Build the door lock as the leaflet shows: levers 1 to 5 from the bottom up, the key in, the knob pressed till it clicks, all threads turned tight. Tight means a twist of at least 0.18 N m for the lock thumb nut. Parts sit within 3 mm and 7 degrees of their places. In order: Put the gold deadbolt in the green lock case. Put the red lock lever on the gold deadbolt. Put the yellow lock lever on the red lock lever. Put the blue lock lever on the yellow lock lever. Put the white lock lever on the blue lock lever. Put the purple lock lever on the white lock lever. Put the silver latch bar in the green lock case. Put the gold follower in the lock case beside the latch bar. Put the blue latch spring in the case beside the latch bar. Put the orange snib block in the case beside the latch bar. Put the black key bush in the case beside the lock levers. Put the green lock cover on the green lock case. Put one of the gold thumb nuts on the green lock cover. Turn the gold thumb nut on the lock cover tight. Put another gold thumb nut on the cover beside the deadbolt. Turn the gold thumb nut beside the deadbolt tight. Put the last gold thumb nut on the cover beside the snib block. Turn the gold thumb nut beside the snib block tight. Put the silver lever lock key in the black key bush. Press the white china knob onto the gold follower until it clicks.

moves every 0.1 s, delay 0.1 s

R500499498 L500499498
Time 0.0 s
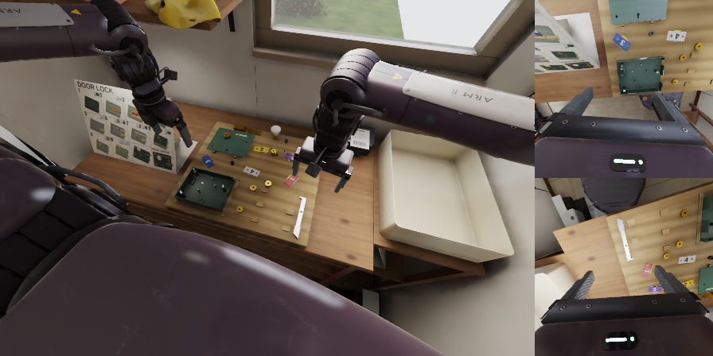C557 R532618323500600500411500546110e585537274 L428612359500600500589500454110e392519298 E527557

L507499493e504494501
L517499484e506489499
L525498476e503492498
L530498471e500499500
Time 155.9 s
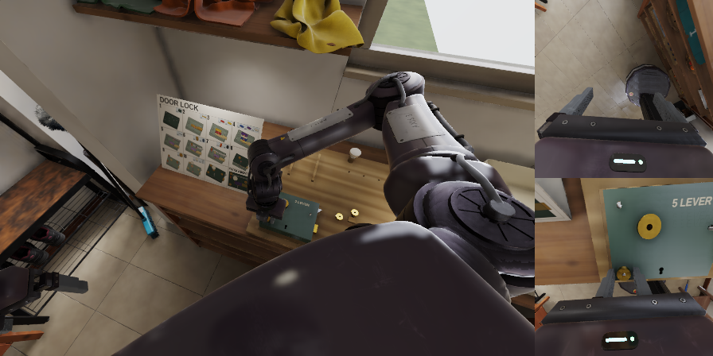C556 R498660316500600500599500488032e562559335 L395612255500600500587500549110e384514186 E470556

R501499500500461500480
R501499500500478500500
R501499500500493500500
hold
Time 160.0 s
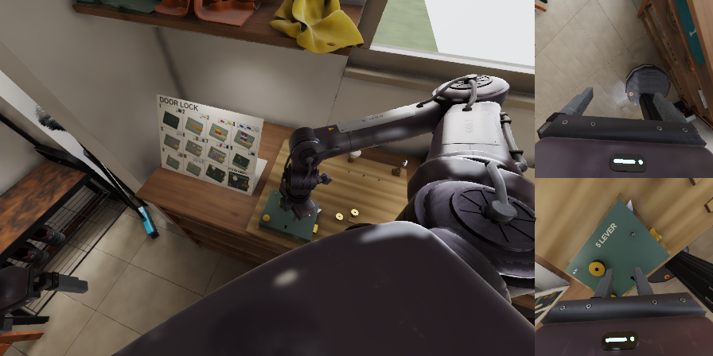C556 R522653318500600500559500419036e591555321 L395612255500600500587500549110e384514187 E470556

R524500501501463500500
R524500501501463500500
R524499501500463500500
R524499501500463499500
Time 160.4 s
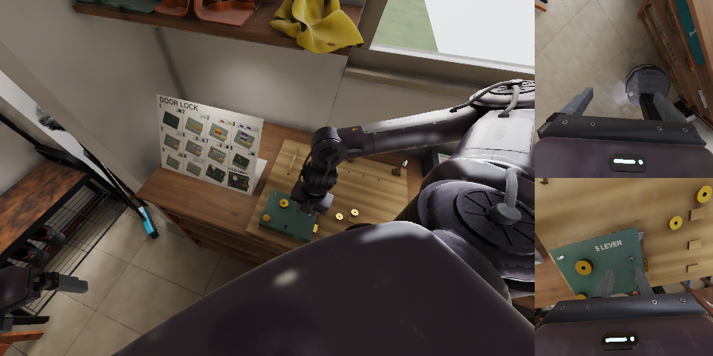C556 R532653318500600500593500464036e601554311 L395612255500600500587500549110e384514187 E470556

R524500502500462500500
R524500502500462500500
R525500502500463500500
R526501501500463500500
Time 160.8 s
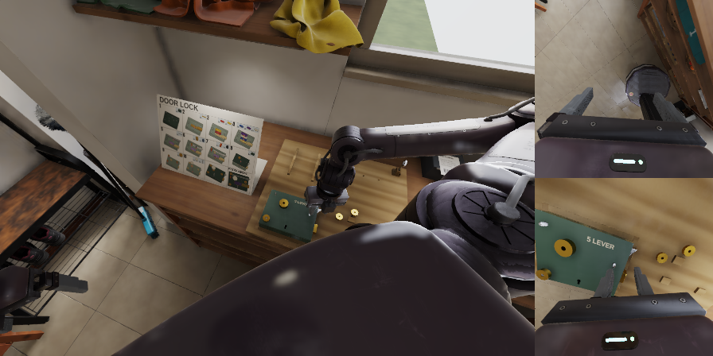C556 R543653319500600500598500520036e609553301 L395612255500600500587500549110e384514187 E470556

R527503501500463500500
R527504501500463500500
R527507501500463500500e511498477
R527512502501463500500e508499480
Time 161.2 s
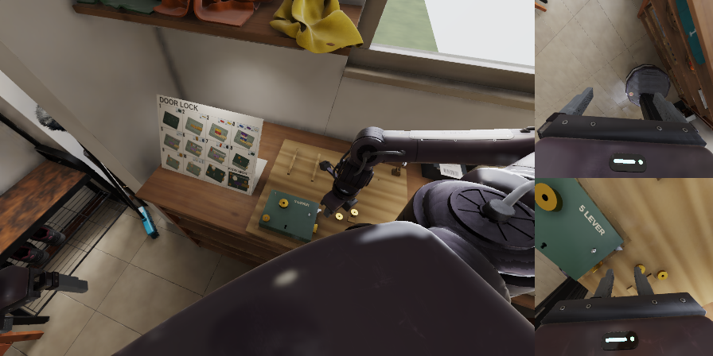C556 R555655320500600499572500569036e614551290 L395612255500600500587500549110e383514187 E470556

R522516501501469500500e504498489
R514517500500477500500e499499499
R506512500500486500500
hold
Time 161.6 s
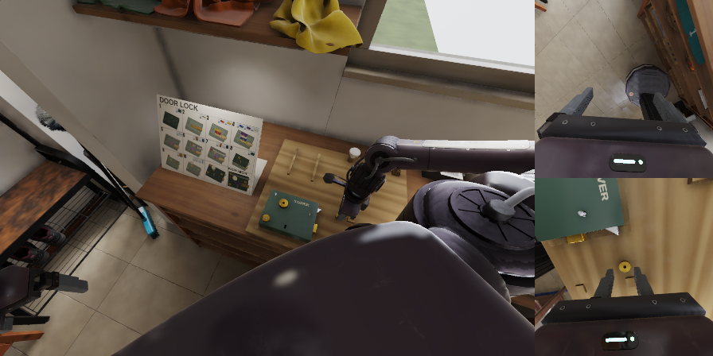C556 R563662321500600500538500593036e615551288 L395612255500600500587500549110e383514187 E470556

R500500499500499500500
hold
hold
hold
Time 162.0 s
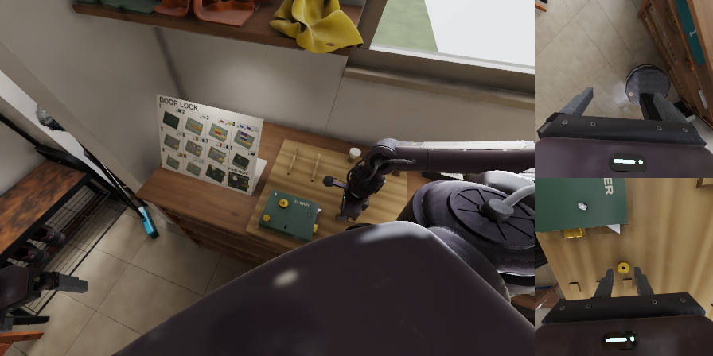C556 R563663321500600500535500594036e615551288 L395612255500600500587500549110e383514187 E470556

hold
R499500499
hold
hold
hold
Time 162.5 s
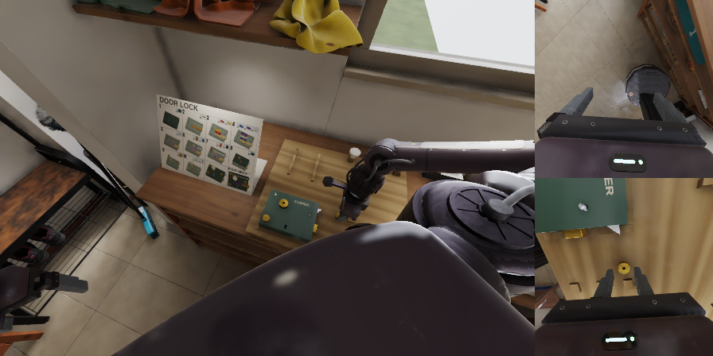C556 R563663321500600500535500594036e615551288 L395612255500600500587500549110e383514187 E470556

R499505499
R499512499
R500513499
R501511500
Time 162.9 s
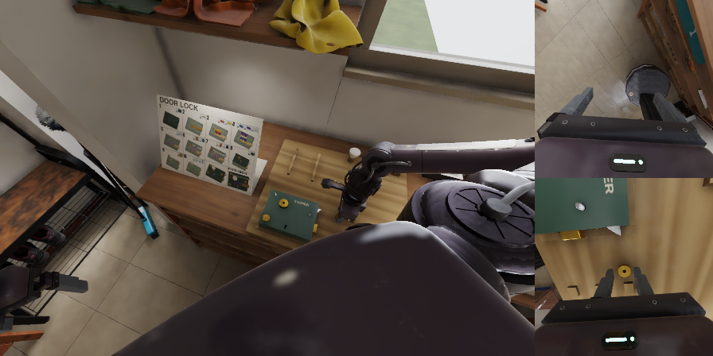C556 R563667321500600500535500594036e613551291 L395612255500600500587500549110e383514187 E470556

R500508500
R501505499500500500476
hold
hold
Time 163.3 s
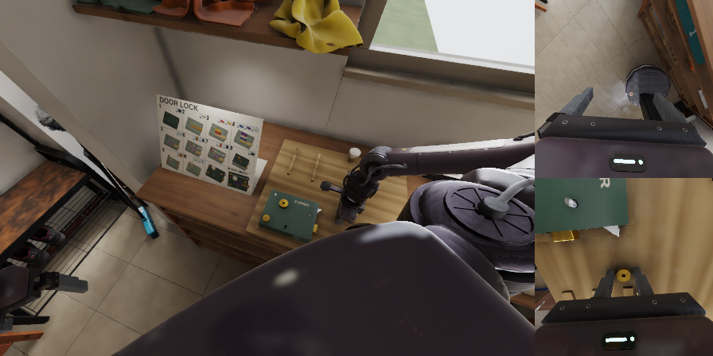C556 R563670321500600500535500594036e613552293 L395612255500600500587500549110e383514187 E470556

hold
hold
hold
R499498499500499500500
R499489499500492500500
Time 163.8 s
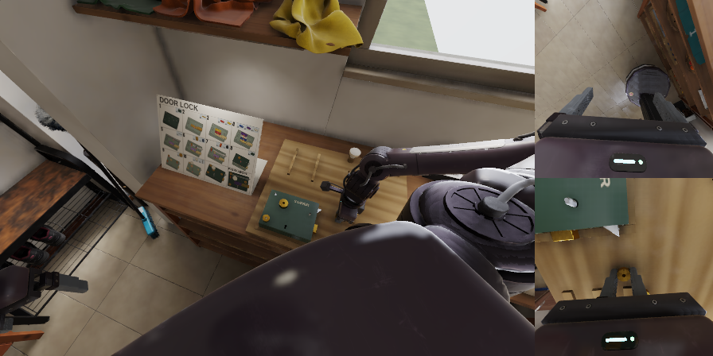C556 R563670321500600500535500594022e613552293 L395612255500600500587500549110e383514187 E470556

R498479498501483500500
R493473498501473500500
R487471498500466500500
R481476498499463499500
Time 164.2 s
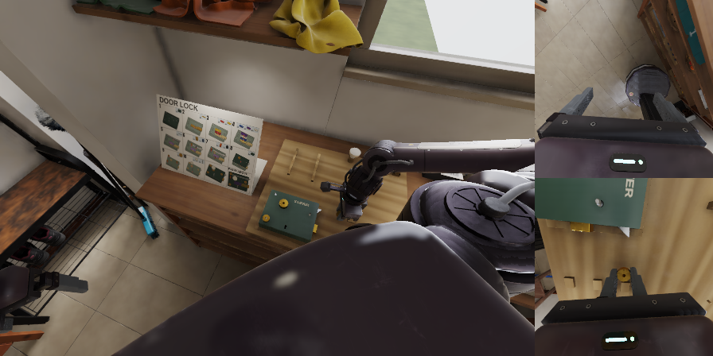C556 R560660321500600501504499600022e614550289 L395612255500600500587500549110e383514187 E470556

R476483498500461499500
R473490499500461500500
R471495498500462500500
R468498497500462500500
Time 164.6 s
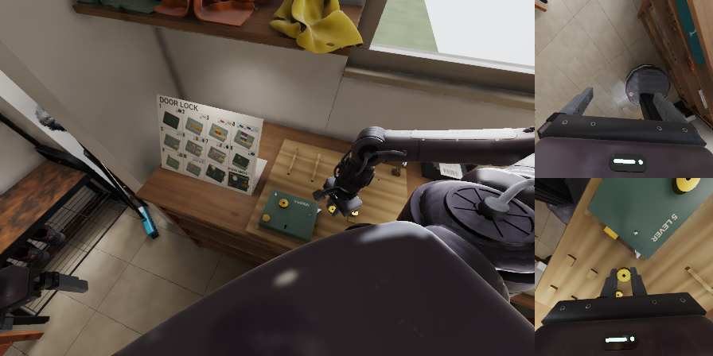C556 R550654320500600500447500585022e610552298 L395612255500600500587500549110e383514187 E470556

R467500497500464500500
R472503498500472500500
R481506498500481500500e483503523
R491504498500490500500
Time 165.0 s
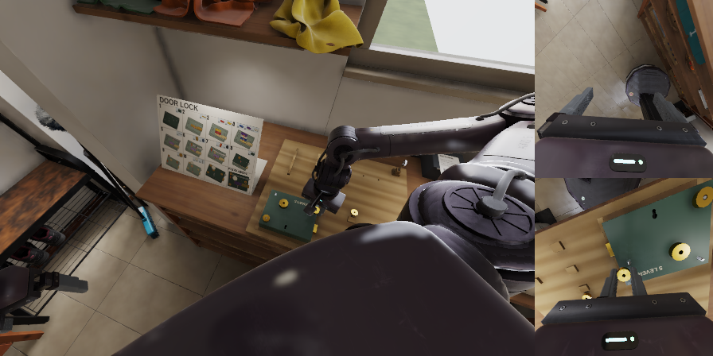C556 R537655320500600500414500550022e602555310 L395612255500600500587500549110e384514187 E470556

R498500500
hold
hold
hold
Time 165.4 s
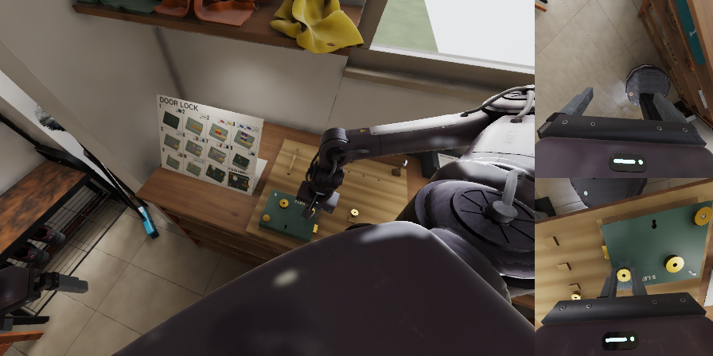C556 R535656320500600500411500545022e601554311 L395612255500600500587500549110e384514187 E470556

hold
hold
R501500500
hold
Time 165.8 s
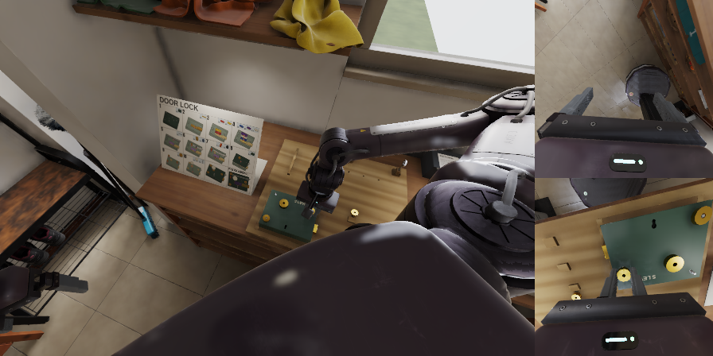C556 R535656320500600500411500546022e601554311 L395612255500600500587500549110e384514187 E470556

hold
hold
R500501499
R500503498
R500504498
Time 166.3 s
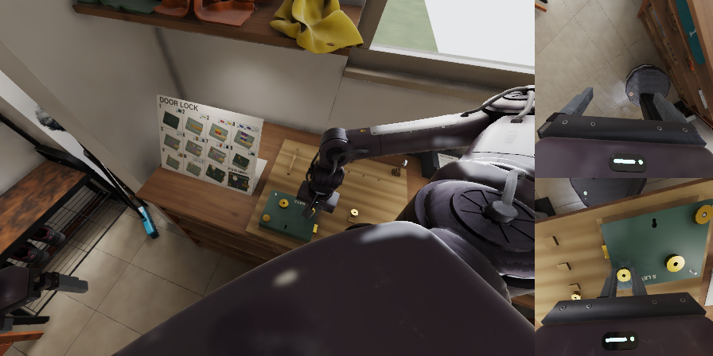C556 R535656320500600500411500546022e601555312 L395612255500600500587500549110e384514187 E470556

R500504499
R501504500
R501504500
R500502499
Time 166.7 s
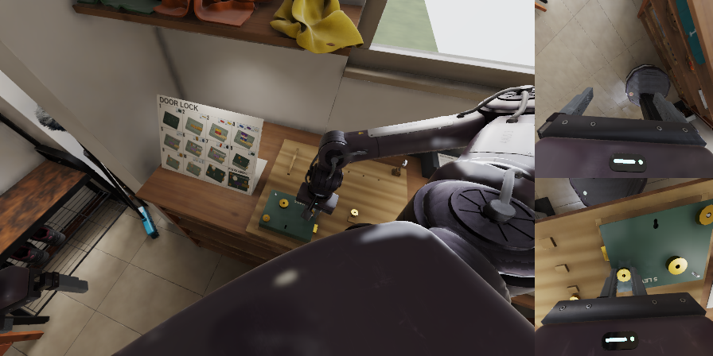C556 R535658320501600500411500546022e600555312 L395612255500600500587500549110e384514187 E470556

hold
hold
hold
R500501499
R500503500
